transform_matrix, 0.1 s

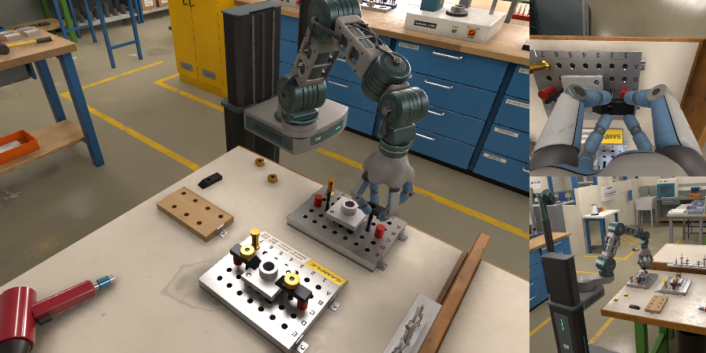R 546 -252 111, 0 0 -100, 78 -62 0, 36, tips 0 -27 155, 27 0 155, 0 27 156, -27 0 156. Base. Camera 838 -917 703, -57 56 -60, 70 72 0
matrix: 0.620 0.785 0.002 0.546 0.785 -0.620 0.000 -0.252 0.001 0.001 -1.000 0.111; gripper: 0.036; thumb: 0.000 -0.027 0.155; index: 0.027 0.000 0.155; middle: 0.000 0.027 0.156; ring: -0.027 0.000 0.156
base: 0.000 0.000 0.000

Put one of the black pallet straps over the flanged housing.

matrix: 0.613 0.790 0.002 0.546 0.790 -0.613 0.001 -0.252 0.001 0.001 -1.000 0.109; gripper: 0.021; thumb: 0.000 -0.010 0.148; index: 0.000 -0.003 0.140; middle: 0.000 -0.001 0.140; ring: 0.001 -0.003 0.141
